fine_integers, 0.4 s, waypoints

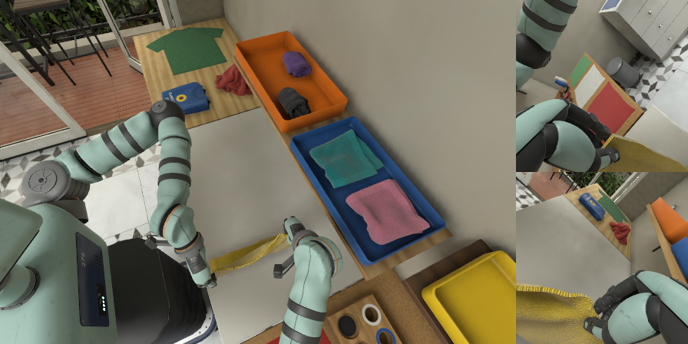R 565 -68 1034, 3 -1 -100, 21 98 0, 0, tips 18 35 103, 18 49 105, 4 46 104. L 329 -71 1031, 14 1 -99, -5 100 1, 0, tips 15 -34 104, 20 -48 105, 4 -46 104. Base. Camera 405 -198 1696, 21 46 -86, 92 -39 1
56497,-6754,103398,3328,30888,-29,0,1750,3526,10272,1847,4904,10545,369,4565,10390,32868,-7082,103119,-741,29973,165,38,1473,-3402,10386,1957,-4779,10509,383,-4621,10433,0,0,0

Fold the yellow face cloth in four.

56564,-11262,100582,3892,30846,72,0,1532,5044,9551,1632,3411,9929,386,4179,10196,32901,-11344,100226,-775,29894,118,0,1497,-5263,9465,1712,-3414,9915,332,-4144,10172,2,25,1
